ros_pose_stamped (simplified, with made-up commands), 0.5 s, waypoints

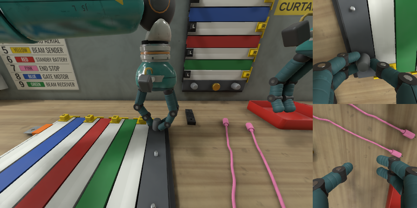R 372 -257 965, 0 0 -100, 100 3 0, 40, tips 0 -30 146, 12 28 147, -12 28 147. L 446 0 897, -1 -1 -100, 27 96 -1, 15, tips 0 16 145, 12 -16 146, -12 -17 146. Base. Head 0 24. Camera 200 0 1056, 91 0 -41, 0 -100 0
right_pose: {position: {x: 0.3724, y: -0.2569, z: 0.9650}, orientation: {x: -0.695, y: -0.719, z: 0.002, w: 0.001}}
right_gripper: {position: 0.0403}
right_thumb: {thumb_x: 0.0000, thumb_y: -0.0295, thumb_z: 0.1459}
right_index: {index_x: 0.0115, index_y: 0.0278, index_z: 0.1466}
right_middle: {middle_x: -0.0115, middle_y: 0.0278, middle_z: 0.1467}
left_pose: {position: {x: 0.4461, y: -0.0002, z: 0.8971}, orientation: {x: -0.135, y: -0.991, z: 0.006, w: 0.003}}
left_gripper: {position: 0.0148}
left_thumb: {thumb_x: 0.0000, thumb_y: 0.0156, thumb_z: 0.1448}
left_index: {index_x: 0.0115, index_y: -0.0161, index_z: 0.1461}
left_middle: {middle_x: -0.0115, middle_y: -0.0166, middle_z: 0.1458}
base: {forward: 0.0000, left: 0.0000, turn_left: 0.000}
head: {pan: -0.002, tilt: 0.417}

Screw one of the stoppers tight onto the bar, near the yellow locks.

right_pose: {position: {x: 0.3725, y: -0.2570, z: 0.9649}, orientation: {x: -0.695, y: -0.719, z: 0.002, w: 0.001}}
right_gripper: {position: 0.0404}
right_thumb: {thumb_x: 0.0000, thumb_y: -0.0292, thumb_z: 0.1459}
right_index: {index_x: 0.0115, index_y: 0.0279, index_z: 0.1466}
right_middle: {middle_x: -0.0115, middle_y: 0.0280, middle_z: 0.1466}
left_pose: {position: {x: 0.4474, y: -0.0024, z: 0.8971}, orientation: {x: -0.634, y: -0.773, z: 0.006, w: 0.000}}
left_gripper: {position: 0.0004}
left_thumb: {thumb_x: 0.0000, thumb_y: 0.0095, thumb_z: 0.1428}
left_index: {index_x: 0.0115, index_y: -0.0110, index_z: 0.1450}
left_middle: {middle_x: -0.0115, middle_y: -0.0110, middle_z: 0.1438}
base: {forward: 0.0000, left: -0.0001, turn_left: 0.000}
head: {pan: -0.005, tilt: 0.417}
